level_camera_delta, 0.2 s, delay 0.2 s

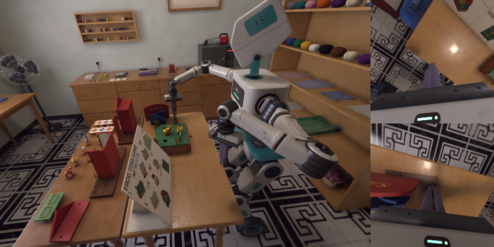R -122 704 1292, 0 100 0, 98 0 20, 4. L 143 566 574, 0 100 0, -79 0 61, 0. Base. Camera 759, -2 53 85, 100 5 0

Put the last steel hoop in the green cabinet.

R509442450499503500496 L501500500 B500500500
